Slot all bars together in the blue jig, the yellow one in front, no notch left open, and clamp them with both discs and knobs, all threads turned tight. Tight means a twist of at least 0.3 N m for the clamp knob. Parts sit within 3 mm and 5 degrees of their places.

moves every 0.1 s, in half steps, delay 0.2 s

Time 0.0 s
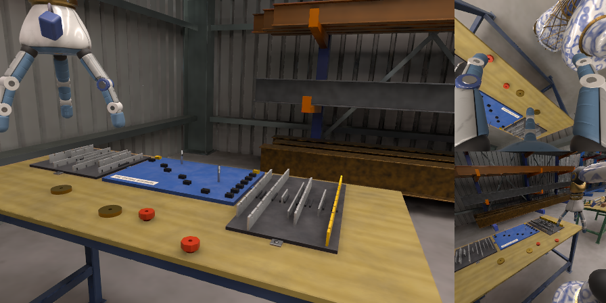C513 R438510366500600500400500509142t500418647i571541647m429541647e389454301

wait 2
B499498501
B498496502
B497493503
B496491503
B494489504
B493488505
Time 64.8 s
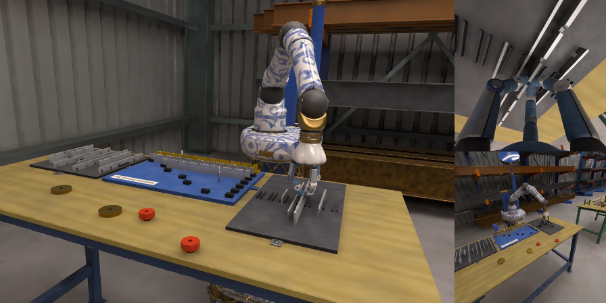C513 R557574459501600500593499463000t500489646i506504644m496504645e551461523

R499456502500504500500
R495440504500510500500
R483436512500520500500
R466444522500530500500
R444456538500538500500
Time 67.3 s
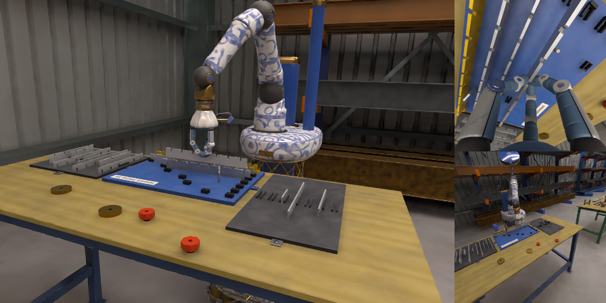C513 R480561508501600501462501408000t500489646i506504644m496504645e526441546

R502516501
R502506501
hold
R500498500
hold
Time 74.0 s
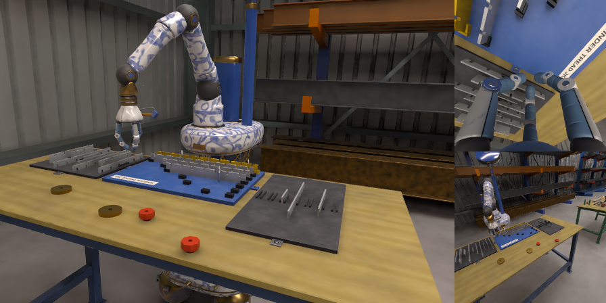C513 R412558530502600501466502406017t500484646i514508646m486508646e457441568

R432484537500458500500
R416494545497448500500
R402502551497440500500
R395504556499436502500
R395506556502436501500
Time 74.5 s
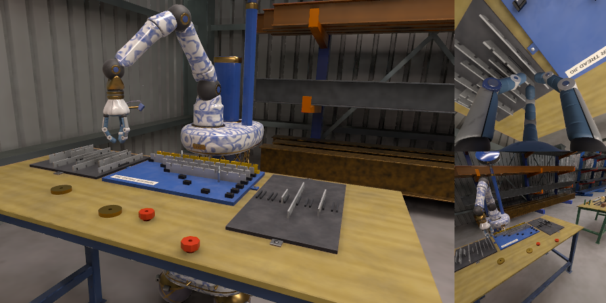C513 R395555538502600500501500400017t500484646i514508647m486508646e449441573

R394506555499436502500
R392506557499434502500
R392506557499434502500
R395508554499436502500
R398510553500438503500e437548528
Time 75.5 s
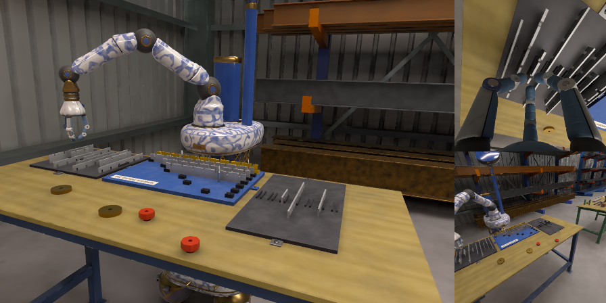C513 R342561566501600500591499458017t500484646i514508646m486508646e412462588

R497516500
R502510501
hold
hold
R500500500
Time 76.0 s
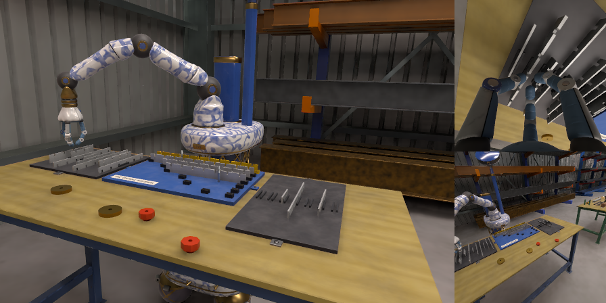C513 R339566567500600500593500462017t500484646i514508646m486508646e409467589

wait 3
R498508499498500499500
R498516499
R498518499
R501518498
R500520500
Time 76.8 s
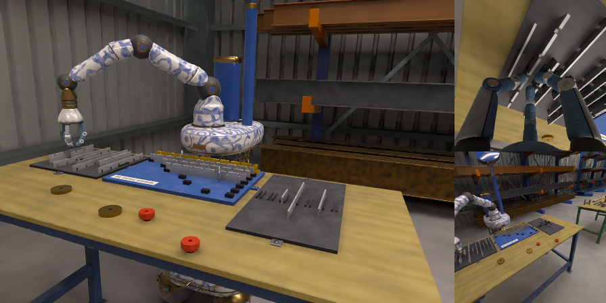C513 R339568567500600500593499462017t500484646i514508646m486508646e408468589

R500520500
R500514500
hold
R500502500
hold
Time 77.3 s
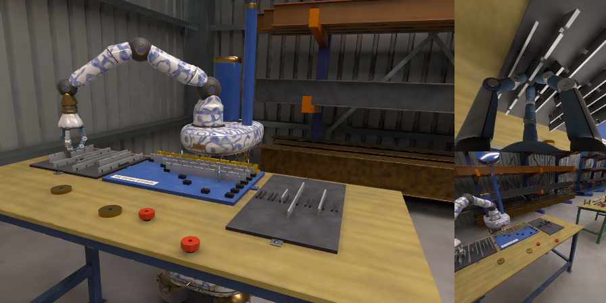C513 R339573566501600500593499462017t500484646i514508646m486508646e407470588

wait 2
Rt500505500i496498500m504498500
R500502500
Ri496498500m504498500
Rt500505500i495497500m504497500
Rt500499500m504497500
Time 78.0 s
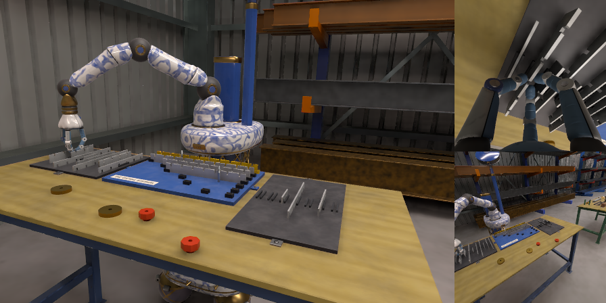C513 R339574566500600499593499462012t500487646i512507647m488507647e406471588

Rt500499500i495497500m500499500
Rt500502499i498498499m502499499
Rt500514494i488492492m512492492
R500496500t500523487i478486482m524486482
R500492500t500528482i471482473m529482474
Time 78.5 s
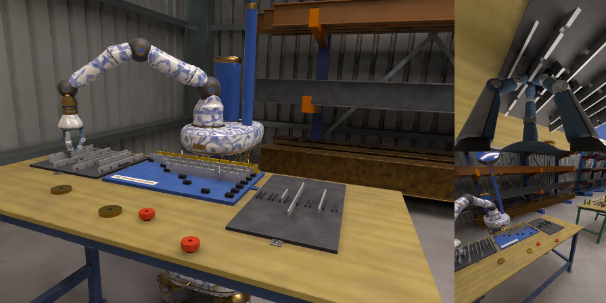C513 R339574566500600499593499462006t500487647i508505647m491506647e406471588

R500484500i473482475m526482476
R502472501t500525483i473482475m527483476
R502452501500502500500
R503436500
R513440492500508500500
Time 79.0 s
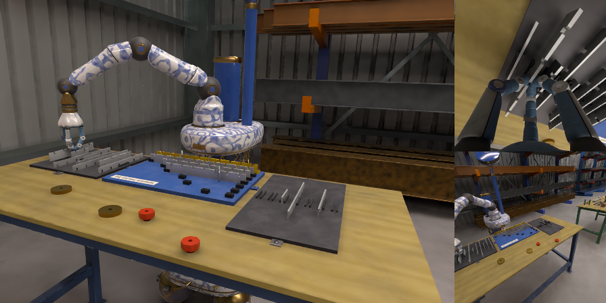C513 R339570567500600500593499462000t500490646i505505645m495505645e408468589

R532450484498514499500
R557464470498520499500
R580474460500526500500
R600484450500530500500
R612488444501534498500
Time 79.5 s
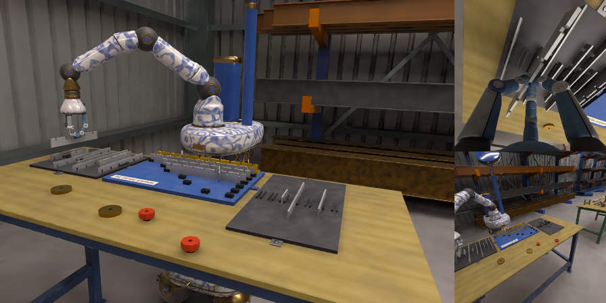C513 R348557562500600499587499451000t500490646i505505645m495505645e418455587

R616492442501536498500
R614494441501534498500e573462470
R616494442500534497500
R616492442500536497500
R615492444501534498500
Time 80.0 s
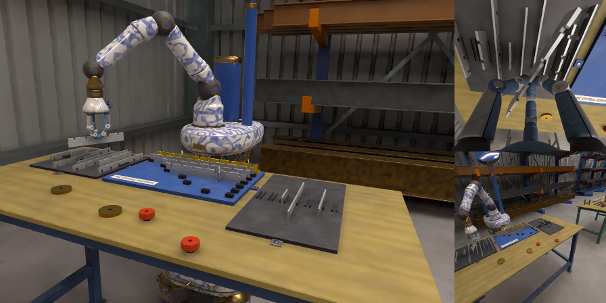C513 R376555548500600499569500428000t500491646i505505645m495505645e434445581

R614492441500534500500
R617494440500536500500
R616494442500536497500
R613492442500534497500
R613492442501534498500
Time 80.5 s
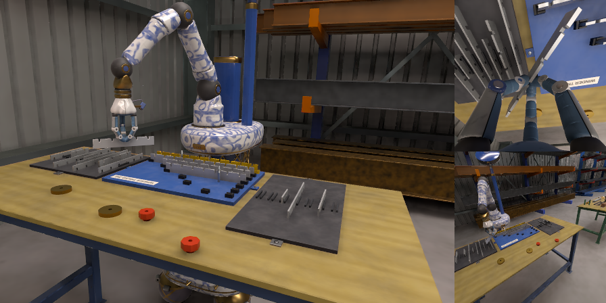C513 R411553531499600500539500408000t500491646i505505645m495505645e456437576

R614492441500536500500
R614494441498536499500e559500482
R613492442498534499500
R616492442498534499500
R616492442498536499500
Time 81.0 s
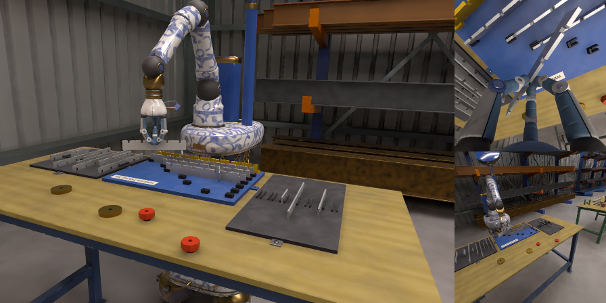C513 R442552516500600500507500400000t500491646i505505645m495505645e472437572

R614494441500536497500
R610496443501534498500
R604500448500532500500
R587510458498526499500
R565522466498520499500
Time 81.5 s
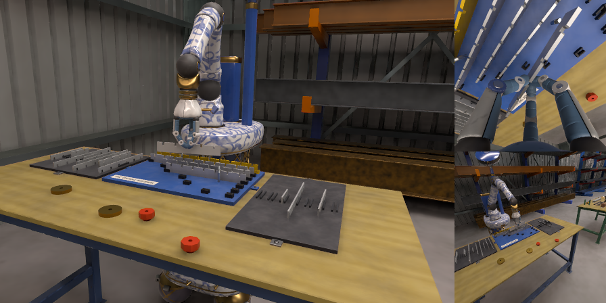C513 R471551502500600501478500403000t500491646i505505645m495505645e483440566

R536538479498512499500
R516550492
R503554500
R500548500
R498532499
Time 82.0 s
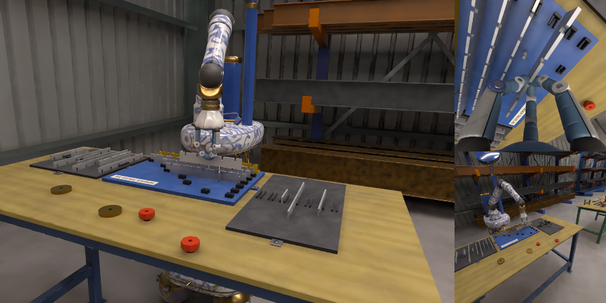C513 R487561494500600500463500407000t500491646i505505645m495505645e491449558

R497518500
R499508502
hold
hold
hold
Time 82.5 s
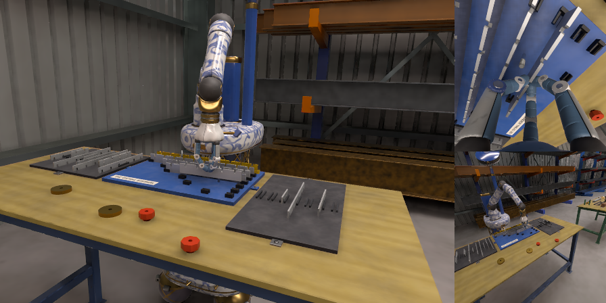C513 R486568494500600500463500407000t500491646i505505645m495505645e491451555

hold
R500500503503502500500
R500502503503504500500
R500506503503504500500
R502508501
R502508501
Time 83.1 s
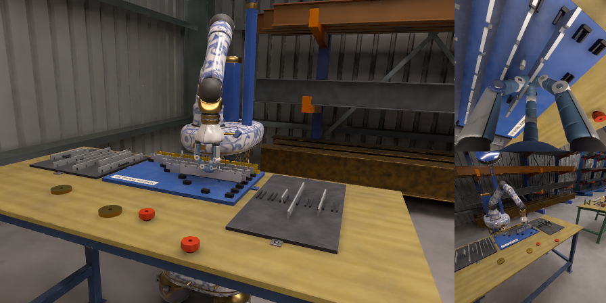C513 R486569494501600501461501408000t500491646i505505645m495505645e491451555

R500508500
R499510502
R500510500
R500510500
R500506500
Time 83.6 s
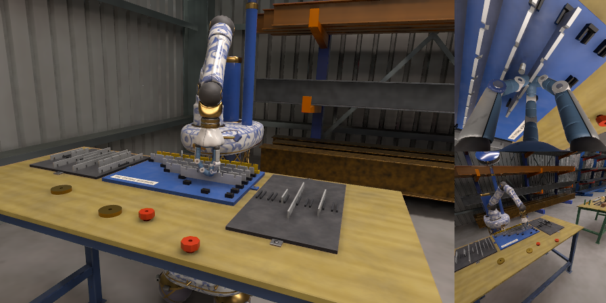C513 R487572495501600502461502408000t500491646i505505645m495505645e491454553

R500504500
hold
hold
R499502502t500513493i485490489m515490490
Rt500499500i499500500m501500500
R500500500i501500500m499500500
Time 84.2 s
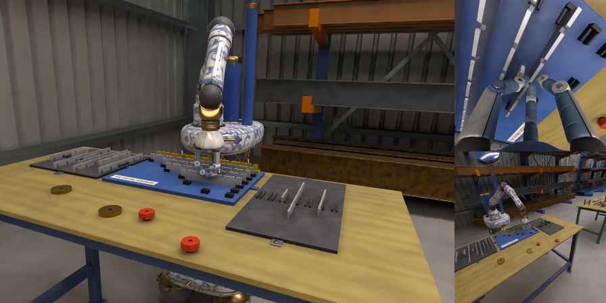C513 R487573495501600502461502408000t500491646i505505645m495505645e491454552

Rt500499500i501501500m499501500
Rt500499499i501500499m499500499
R500500500t500498499i502501499m498501499
R500496500t500496499i503501499m497501499
R500490500m497501500
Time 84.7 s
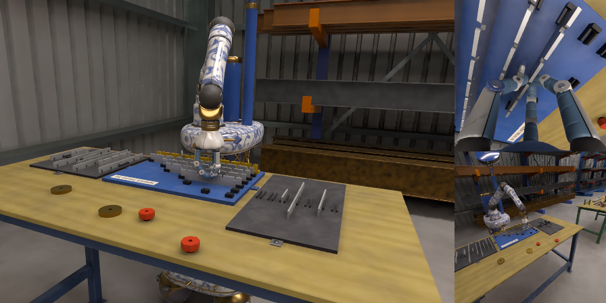C513 R487573495501600502461502408005t500488646i508507646m493507645e491454552

R499482502t500499500
R499474502
R500456500i502501501m499500501e506482519
R499442502t500499501i503501501m497500501
R491442506500492500500m497500501
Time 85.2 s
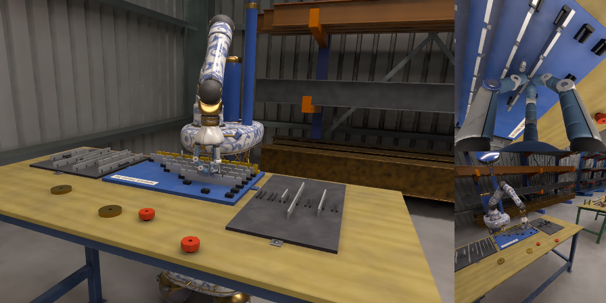C513 R487567495501600502461502408011t500485645i510508645m490508645e492451555

R476452512501482498500i503500501m497500501
R454466525501474498500
R432480537500466500500
R411492548500458500500
R397500558500452500500
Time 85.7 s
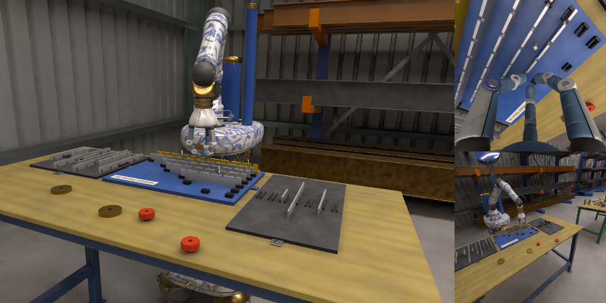C513 R477556500501600501479502402015t500484646i514508646m487508646e485443563

R390502563500448500500m499500500
R389502562500448500500
R389504562500448500500
R389504562500446500500
R389504562500446500500
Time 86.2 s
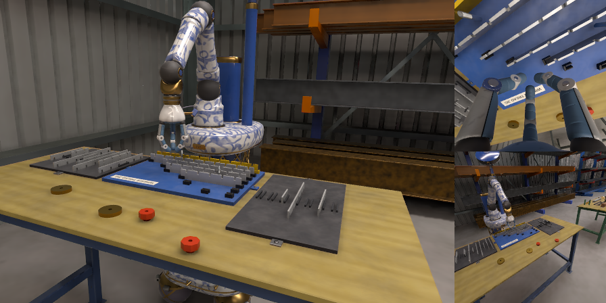C513 R450556514501600501521500402016t500484646i514508646m486508646e472438569

R390504560499448502500
R389504562499448502500
R389504562499446502500
R390504560499446502500e448508519
R394506561500448503500
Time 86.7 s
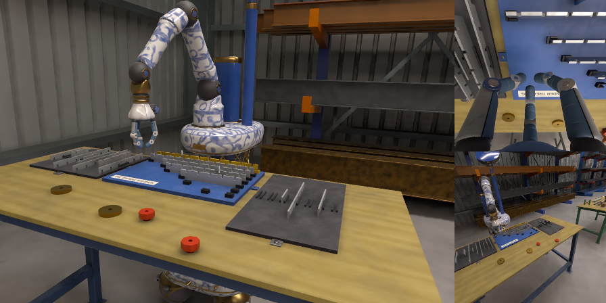C513 R420557530501600499565499424016t500484646i514508646m486508646e456437576

R408512553500454503500
R421520546502462501500
R446530529500474500500
R469534514499486502500
R487526508500494503500
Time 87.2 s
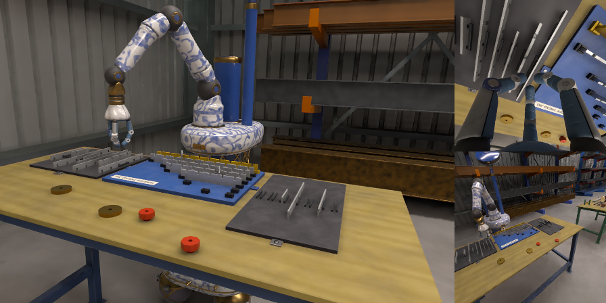C513 R394561544501600500591499458016t500484646i514508646m486508646e440441581

R496516502
R500510500
hold
hold
hold
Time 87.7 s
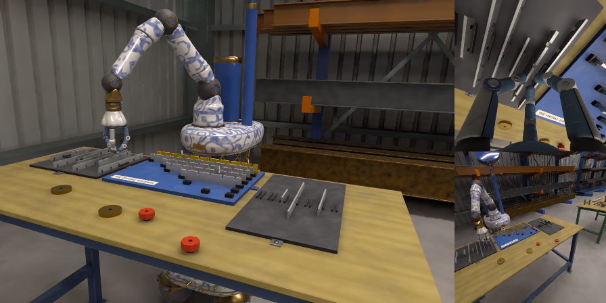C513 R391567546500600499592499462016t500484646i514508646m486508646e435444580

hold
R501508498
R502516497
R501520498
R502518501
R502520501
R500520500
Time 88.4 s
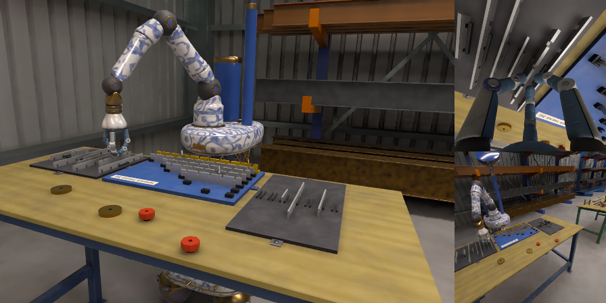C513 R392569545500600499592499462016t500484646i514508646m486508646e434446579

R500514500
R500506500
hold
hold
R500500500t500503500i498499500m502499500
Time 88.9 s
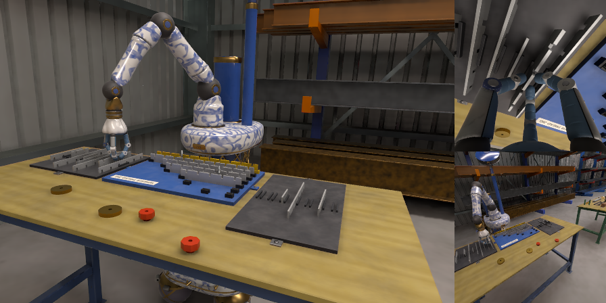C513 R392574545500600499592499462016t500484646i514508646m486508646e432448578

R500502500t500505500i496498500m504498500
hold
Rt500505500i496498500m504498500
Rt500499500i496497500m504497500
Rt500499500i500499500m504497500
Rm505497500
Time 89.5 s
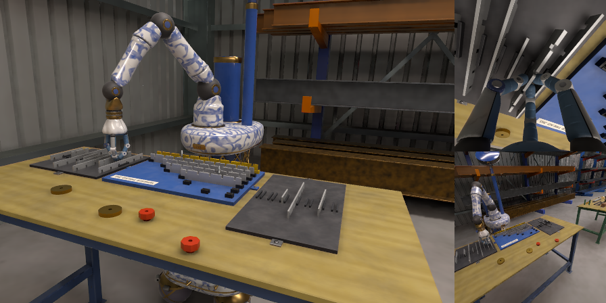C513 R392574545500600499592500462009t500488647i510507647m489507647e432448578

Rm505497499
R500498500t500506497i494496497m506496496
R500494500t500516492i481489488m517489487
R500484500t500524485i472484477m526484476
R500472500t500526483i471483475m528483474
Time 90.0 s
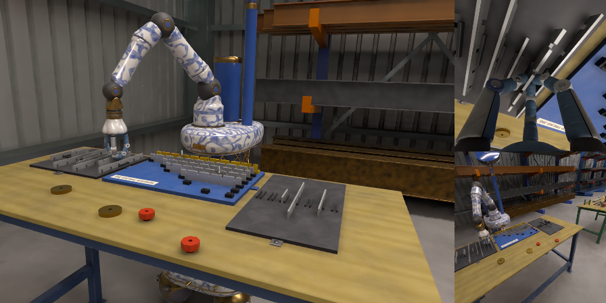C513 R392574545500600499592499462004t500487647i509505646m494504646e432448578

R502454501
R503438500500502500500
R509440494500508500500
R522450484500516500500
R546464469501526498500
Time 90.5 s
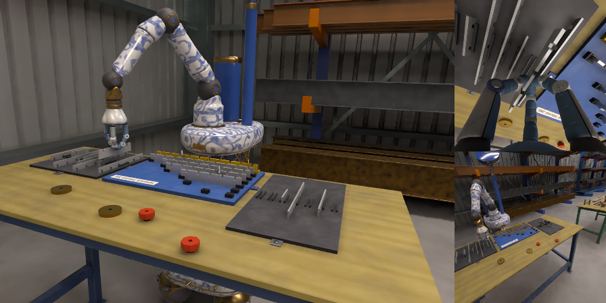C513 R393561545500600499591500459000t500489646i506504645m496504645e438442582

R569476454501534498500
R587486440500542500500
R598494433500546500500
R606498429498548499500
R607500428498550499500
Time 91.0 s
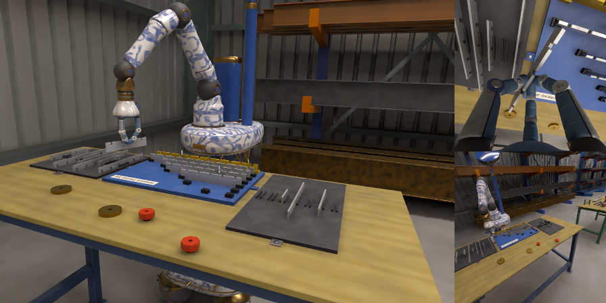C513 R412556532500600500573500431000t500489646i506504645m496504645e451438578

R607498428500550500500e558506463
R607498428501550498500e559508462
R607498428498550499500e556512465
R604498428498550499500
R606498429498550499500
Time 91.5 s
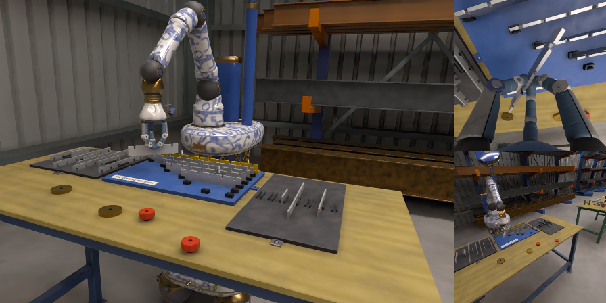C513 R439556514500600500538500408000t500489646i506504645m496504645e464439570

R607498428500550500500
R606498429500550500500
R606500429498550499500
R598504433498548499500
R587508440498542499500
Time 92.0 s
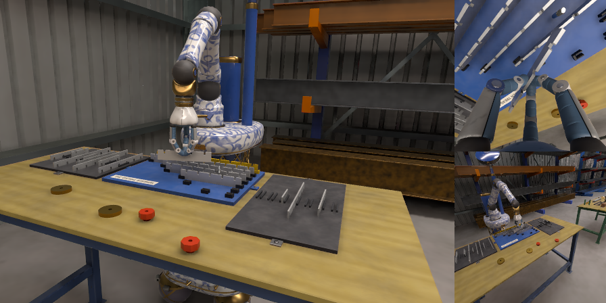C513 R471556493500600501487501401000t500489646i506504645m496504645e483446559

R566520455498532499500
R546530469498522499500
R522538484498512499500
R506542495
R500532500
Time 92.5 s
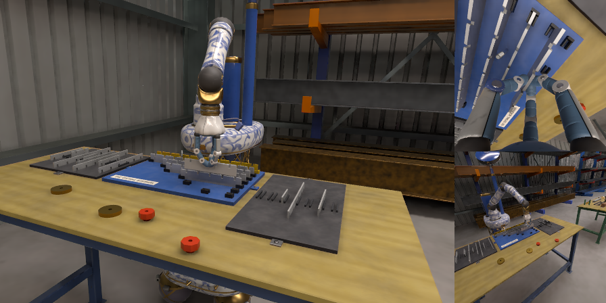C513 R488563482500600501461501408000t500489646i506504645m496504645e492456551

R497518500
R499506502
R500502500
hold
hold
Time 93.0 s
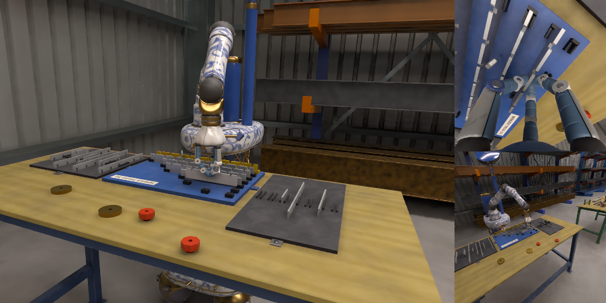C513 R488568482501600500461501408000t500489646i506504645m496504645e492459549

hold
R497504500
R497510500500502497500
R497512500
R499512502
R500510500
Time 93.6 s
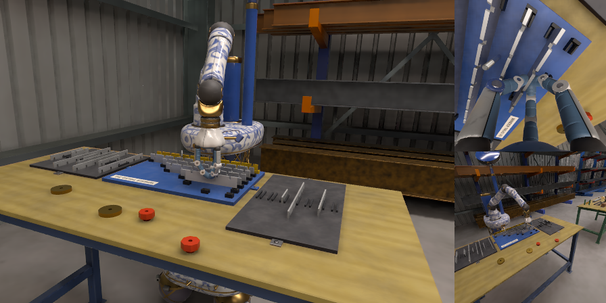C513 R487570482502600500461501408000t500489646i506504645m496504645e491459548

R500510500
R500508500
R500508500
R500506500
Re507504498
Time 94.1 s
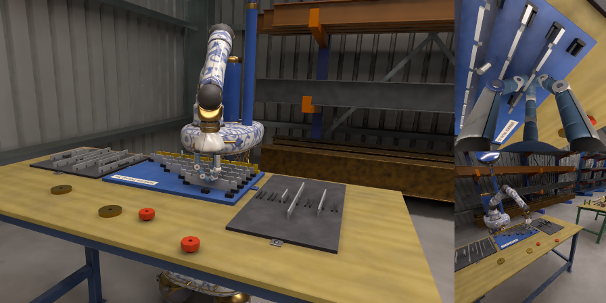C513 R488573482502600500461501408000t500489646i506504645m496504645e491461547

R498502499
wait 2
Rt500513493i485491490m515491489
Rt500501500i499500500m501500500
R498500499t500499500i501500500m499500500
Rt500499500i501501500m499501500
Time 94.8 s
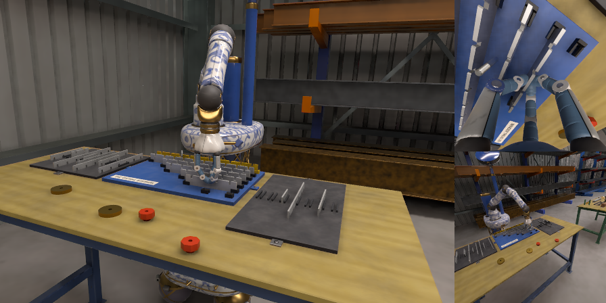C513 R487573482502600500461501408004t500486647i508505646m494505646e492462547

Rt500499499i501501499m499501499
R500500500t500498499i502501499m498501499
R500496500t500497499
R500490500m498501500
R499482502t500499500i502501501m497501501
R499474502t500501500i503502501m495502501
R495462504500496500500t500501501i504502502m495502501
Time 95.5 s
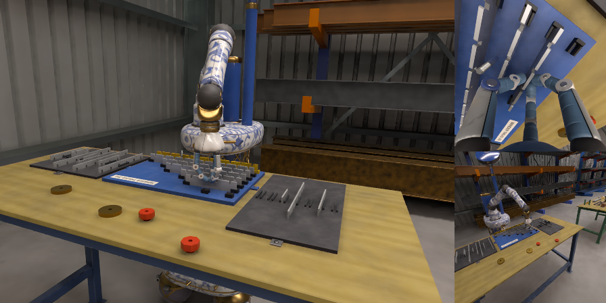C513 R487572482502600500461501408009t500483646i510506644m492506645e492461547

R487454508501492498500t500500501m495502501
R466458522500486500500i503501501m497501501
R442470537500478500500
R420480550500472500500
R401490558502468501500
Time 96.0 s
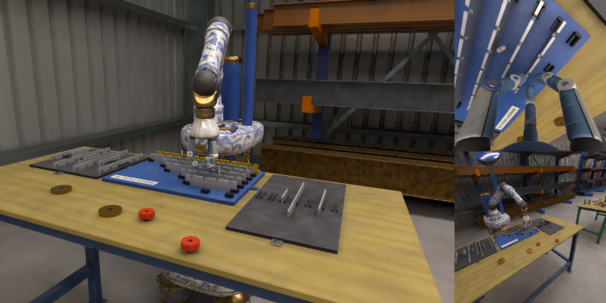C513 R482562485502600500468500405016t500483647i514508646m486508646e489454552

R395496564502466501500
R390498567500466500500
R391498568500466500500
R390498567502464501500
R391498566502464501500
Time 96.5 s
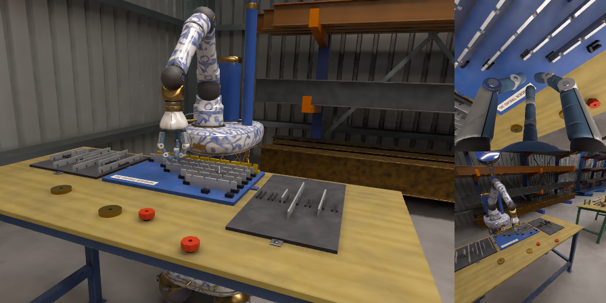C513 R454560501502600499499499400017t500483647i514508646m486508647e474445560

R391498566499464502500
R391498568499464502500e450492527
R391498568502464501500
R391498566502464501500
R390498567502464501500
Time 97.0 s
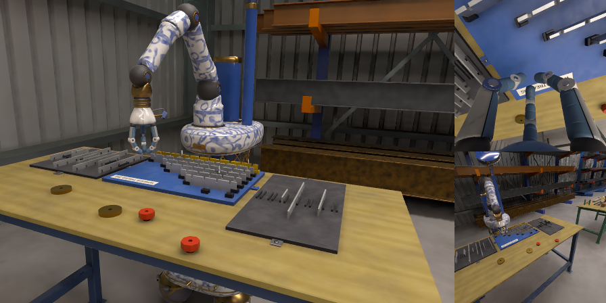C513 R424559520502600499532499405017t500483647i514508646m486508647e458441569

R390498567500464503500
R391498566499464502500
R391498566499464502500
R390498567500466500500
R391498566500466503500
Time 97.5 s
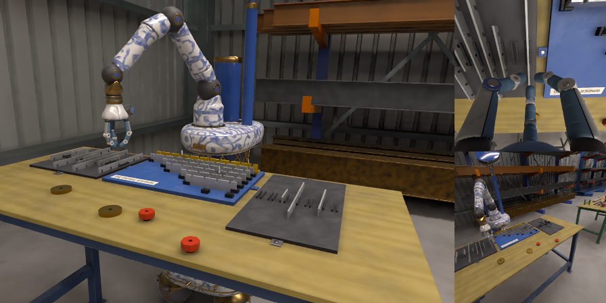C513 R394559537502600499562498422017t500483647i515508646m486508647e442442577

R391498566500464503500
R392498567499464502500
R394500565499466502500
R407508558500470503500e449540522
R422516547500474503500
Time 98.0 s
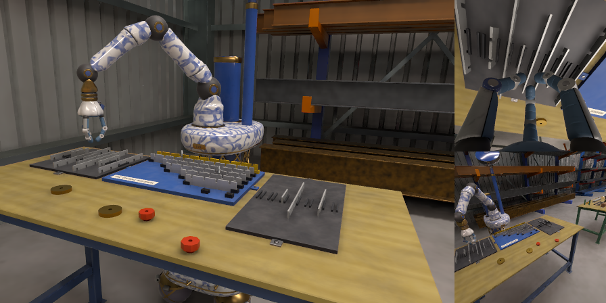C513 R363559555501600499584498446017t500483647i515508646m486508647e424449586

R447526530500482503500
R468532519502490501500
R487528508
R497518500
R501508498499500502500
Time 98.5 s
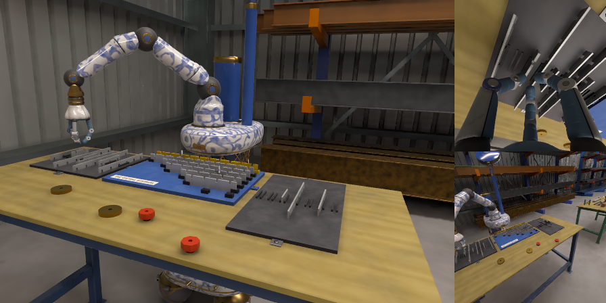C513 R347565565501600500593499462017t500483647i515508646m486508647e413460591

R501504498
hold
hold
R502500501
hold
hold
